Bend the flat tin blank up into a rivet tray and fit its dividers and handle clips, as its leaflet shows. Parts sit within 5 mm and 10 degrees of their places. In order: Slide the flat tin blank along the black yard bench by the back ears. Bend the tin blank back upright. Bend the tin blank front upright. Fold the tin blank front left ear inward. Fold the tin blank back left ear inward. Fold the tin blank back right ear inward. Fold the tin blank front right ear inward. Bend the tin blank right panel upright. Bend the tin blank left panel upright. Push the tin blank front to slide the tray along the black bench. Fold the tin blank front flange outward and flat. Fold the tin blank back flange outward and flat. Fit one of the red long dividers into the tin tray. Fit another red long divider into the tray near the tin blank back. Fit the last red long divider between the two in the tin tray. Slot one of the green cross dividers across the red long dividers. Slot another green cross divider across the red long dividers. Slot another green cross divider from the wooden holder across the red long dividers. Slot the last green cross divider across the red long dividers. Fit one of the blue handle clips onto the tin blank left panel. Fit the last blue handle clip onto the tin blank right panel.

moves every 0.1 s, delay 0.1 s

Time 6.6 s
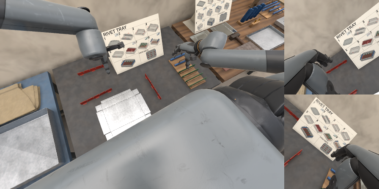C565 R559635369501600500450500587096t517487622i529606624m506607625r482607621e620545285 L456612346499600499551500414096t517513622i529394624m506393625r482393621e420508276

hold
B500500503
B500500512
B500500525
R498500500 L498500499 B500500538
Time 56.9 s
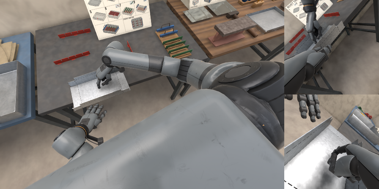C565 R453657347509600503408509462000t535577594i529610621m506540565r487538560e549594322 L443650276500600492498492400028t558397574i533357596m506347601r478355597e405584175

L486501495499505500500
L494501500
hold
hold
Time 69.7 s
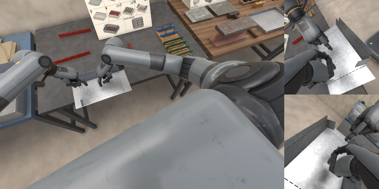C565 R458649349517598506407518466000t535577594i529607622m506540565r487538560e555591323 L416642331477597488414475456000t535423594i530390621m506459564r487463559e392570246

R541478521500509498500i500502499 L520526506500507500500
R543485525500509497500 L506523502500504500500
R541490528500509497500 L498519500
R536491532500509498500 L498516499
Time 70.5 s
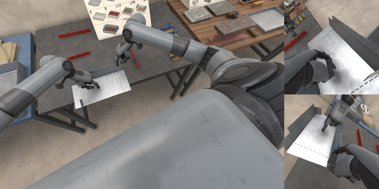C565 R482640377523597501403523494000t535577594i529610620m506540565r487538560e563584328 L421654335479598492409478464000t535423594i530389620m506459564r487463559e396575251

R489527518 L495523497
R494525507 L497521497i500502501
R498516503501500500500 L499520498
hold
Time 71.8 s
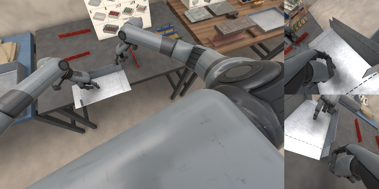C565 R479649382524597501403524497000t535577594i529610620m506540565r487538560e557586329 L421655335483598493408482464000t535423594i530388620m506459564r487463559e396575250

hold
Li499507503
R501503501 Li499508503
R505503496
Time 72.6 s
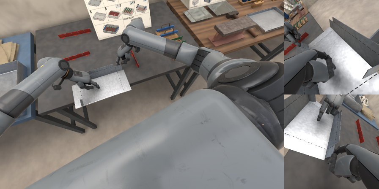C565 R483649376524597502403524497000t535577594i530610620m506540565r487538560e565587325 L421655335483598494408482464000t535423594i530389620m506459564r487463559e396576251

R496503481i500499501 Li499508502
R488503483 Li499508503
R483503486
R480502492i500502499 Li499509503
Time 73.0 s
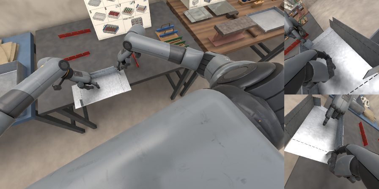C565 R481649368524597501403524497000t535577594i529608622m506540565r487538560e566589323 L421655335483598493408482464000t535423594i530389620m506459564r487463559e396576251

R480502499
R482502504i500503499
R485502507
R488502509i500502499
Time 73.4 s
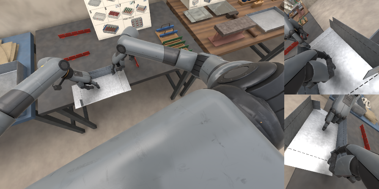C565 R474649366524597501403524497000t535577594i529609621m506540565r487538560e560590325 L421655335483598494408482464000t535423594i530390620m506459564r487463559e396576251

R490502508i500502499 Li499509504
Li499510504
Li499509504
Li499510503
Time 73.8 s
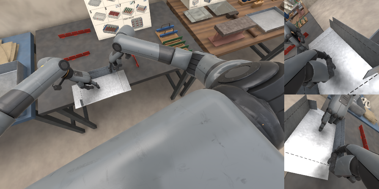C565 R471649368524597501403524497000t535577594i530611620m506540565r487538560e558589325 L421655335483598494408482464000t535423594i530389621m506459564r487463559e396576251

Li499509503
Li499510503
hold
Ri500499500
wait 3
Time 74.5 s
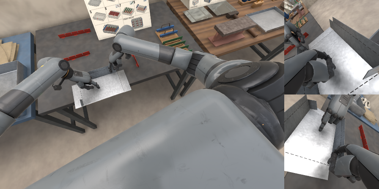C565 R471649368524597501403524497000t535577594i530610620m506540565r487538560e558589325 L421655335483598494408482464000t535423594i530390621m506459564r487463559e396576251

R504503501i500500501
R510503498 Li499510503
R515503498
R517502501i500501500
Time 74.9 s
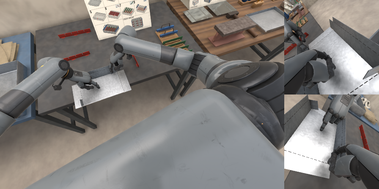C565 R475649366524597501403524497000t535577594i530610621m506540565r487538560e562590324 L421655335483598494408482464000t535423594i530390621m506459564r487463559e396576251

R517499506499499500500i500500499
R515496509499497499500 Li499510503
R514492505499495499500
R515488496500493500500e518490501
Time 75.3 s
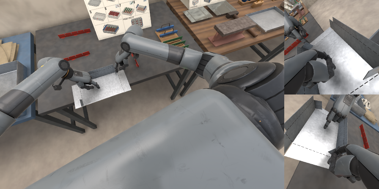C565 R482647368524597502403524494000t535577594i530610620m506540565r487538560e568587324 L421655335483598494408482464000t535423594i530390621m506459564r487463559e396576251

R517487481500492500500
R519487468499492499500
R519490461499492499500
R518493460499491500500
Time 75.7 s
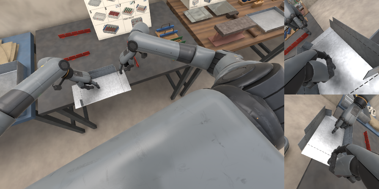C565 R490641357524597505405524483000t535577594i530610620m506540565r487538560e580584320 L421655335483598494408482464000t535423594i530390620m506459564r487463559e396576251

R517497459499491500500
R514502459499492499500
R510514464499494499500
R505524475499495499500
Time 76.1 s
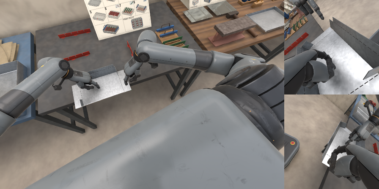C565 R497640338523597508408524471000t535577594i530610620m506540565r487538560e591582313 L421655335483598494408482464000t535423594i530390620m506459564r487463559e396576251

R501526493
R498523509499499500500
R497514520
R495506524
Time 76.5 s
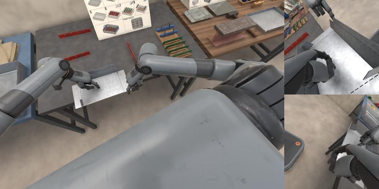C565 R498649335523597508409524467000t535577594i530610620m506540565r487538560e589584312 L421655335483598494408482464000t535423594i530390620m506459564r487463559e396576251

R490502524i500499501
R485502521
R479502515
R476501509
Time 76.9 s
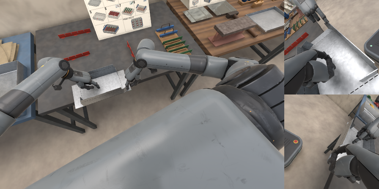C565 R493649344523597508409524467000t535577594i529608621m506540565r487538560e583586317 L421655335483598494409482464000t535423594i530390621m506459564r487463559e396576251

R477501502i500502499
R479501496
R484502492 Li499510504
R489502491i500503499
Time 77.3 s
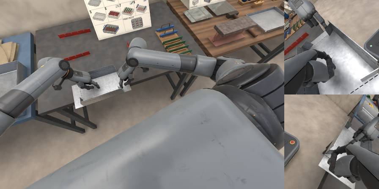C565 R485649342523597508409524467000t535577594i529609621m506540565r487538560e577589318 L421655335483598494408482464000t535423594i530390620m506459564r487463559e396576251

R493502492
R495502492 Li499509503
R497502496i500502499 Li499510503
hold
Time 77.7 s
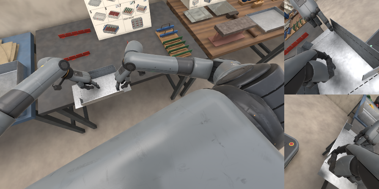C565 R483649338523597508409524467000t535577594i530610621m506540565r487538560e576590317 L421655335483598494408482464000t535423594i530390621m506459564r487463559e396576251

hold
Li499509503
hold
Ri500499500
hold
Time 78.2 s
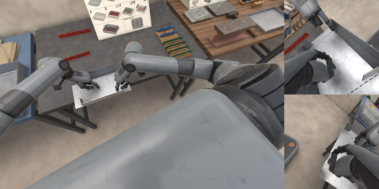C565 R483649338523597508409524467000t535577594i530611620m506540565r487538560e576590317 L421655335483598494408482464000t535423594i530390621m506459564r487463559e396576251

hold
Ri500499501 Li499509502
hold
hold
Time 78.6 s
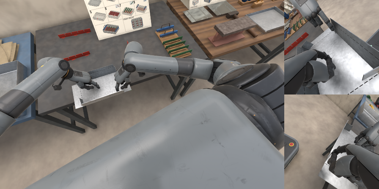C565 R483649338523597508409524467000t535577594i530610621m506540565r487538560e576590317 L421655335483598494408482464000t535423594i530389620m506459564r487463559e396576251

R499501503 Li499510503
Li499511503
Li499511504
hold
R499502503 Li499511504
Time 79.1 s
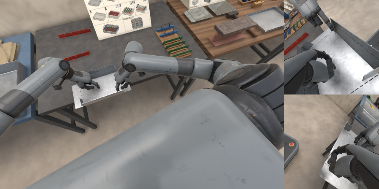C565 R483649338523597508409524467000t535577594i529610621m506540565r487538560e576590317 L421655335483598494408482464000t535423594i530390620m506459564r487463559e396576251

R501503508
R503503514 Li499510504
R507502517
R511502515
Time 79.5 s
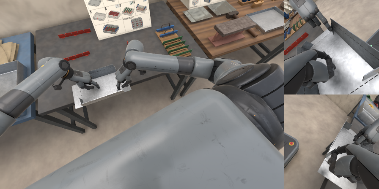C565 R485649342523597508409524467000t535577594i529610621m506540565r487538560e577589318 L421655335483598494408482464000t535423594i530390621m506459564r487463559e396576251

R513502510499502500500
R513501505499505500500 Li499510503
R513501500500511500500
R513500497500515501500
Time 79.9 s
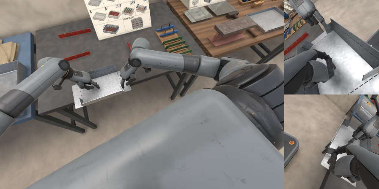C565 R491649343523597506406524475000t535577594i529610621m506540565r487538560e583587316 L421655335483598494408482464000t535423594i530390621m506459564r487463559e396576251

R515499496500516501500
R517498496500516501500
R519499495500516501500
R519500493500517501500
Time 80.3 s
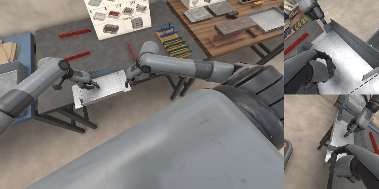C565 R499647339521598502402521499000t535577594i529610621m506540565r487538560e593585308 L421655335483598494408482464000t535423594i530390621m506459564r487463559e396576251

R518503487500518501500 Li499510503
R515506482500518501500
R512507478500518501500
R510508477500518501500
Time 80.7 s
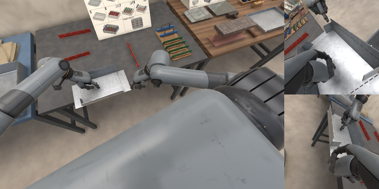C565 R506649331519598497405519525000t535577594i529610621m506540565r487538560e601585294 L421655335483598494408482464000t535423594i530390621m506459564r487463559e396576251

R509510477500518501500
R507512478500518501500
R504515480500518501500
R502518482499518501500
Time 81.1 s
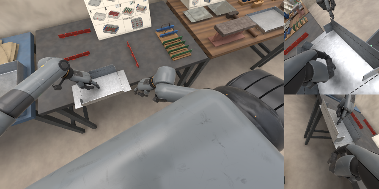C565 R509653319515599493415516550000t535577594i529610621m506540565r487538560e604589277 L421655335483598494408482464000t535423594i530390621m506459564r487463559e396576251

R498520485500518500500
R495522488500518500500
R493524490500518501500
R493524491500517501500
